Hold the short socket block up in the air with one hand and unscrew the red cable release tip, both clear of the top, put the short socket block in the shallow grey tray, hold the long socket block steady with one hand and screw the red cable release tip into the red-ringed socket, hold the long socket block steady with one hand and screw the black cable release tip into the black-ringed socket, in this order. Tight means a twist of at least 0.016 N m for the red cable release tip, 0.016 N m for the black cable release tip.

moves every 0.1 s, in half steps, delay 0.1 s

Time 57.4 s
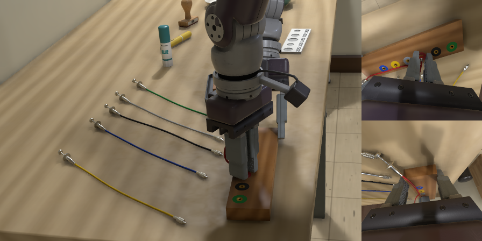C526 R519620468489584447598500480060e556514475 L509617437500600500437500423014e532502405

L502498496500528500500
L501498497500568500500
L501498497500598500500
L501498497500610500500
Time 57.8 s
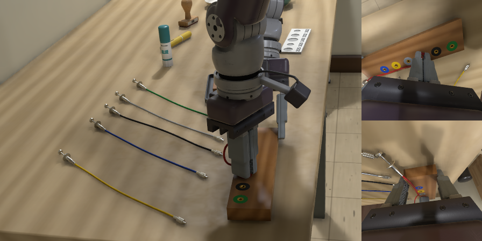C526 R519620468489584446598500480060e556514475 L509617437500600500424500435006e532501405

L501498497500610500500
L501498497501610502500
L501498497499612503500
L501498497499612503500
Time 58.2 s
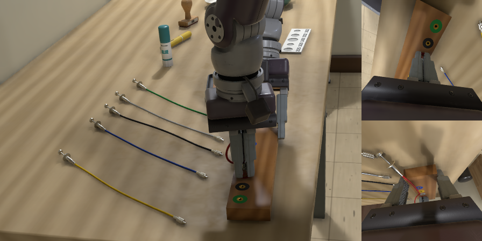C526 R519620468489584447598500480060e556514475 L509617437500600500401500510006e532501405

L501498497498612501500
L501498497500612500500
L501498497501604502500
L501498497501570502500
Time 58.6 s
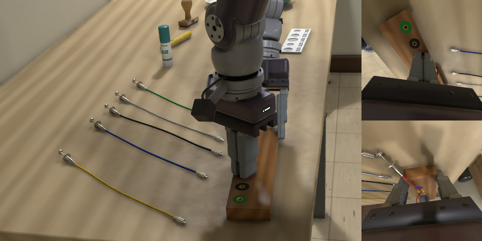C526 R519620468489584447598500480060e556514475 L509617437500600500441500581006e532502405

L501498497500534500500
L501498497500516500500
L501498497501514502500
L501498497501514502500
